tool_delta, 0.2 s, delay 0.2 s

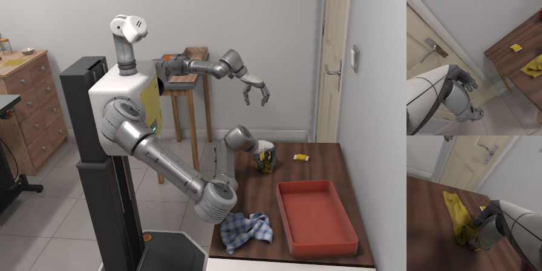R 186 882 1349, 14 99 9, 83 -16 53, 5, tips 16 35 135, 25 56 135, 6 57 135, -12 52 132. L 188 759 1696, 0 100 0, -99 0 15, 51, tips 13 -17 134, 25 -84 135, 7 -85 135, -11 -85 131. Base. Camera 1681, -4 47 88, 100 8 0

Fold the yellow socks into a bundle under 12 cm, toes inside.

R499509473501500499495t505537483i496480490m500489495r500500500 L500499500500500500501t500500500i500500500r500500500 B500500500
